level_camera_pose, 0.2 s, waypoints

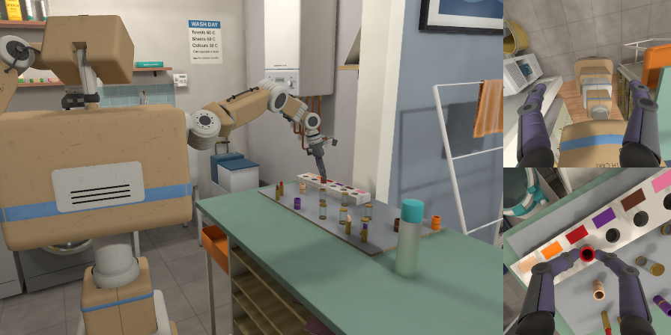R 281 431 1360, 26 97 0, -1 0 -100, 19, tips 0 -18 146, 0 17 146. L -610 216 1229, 0 100 0, 93 0 36, 126, tips 0 75 146, 0 -74 147. Base. Camera 501, -1 27 96, 100 2 0
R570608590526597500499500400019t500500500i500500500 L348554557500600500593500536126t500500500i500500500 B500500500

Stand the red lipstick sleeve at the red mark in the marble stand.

R570609590525597500499500400018t500499500i500501500
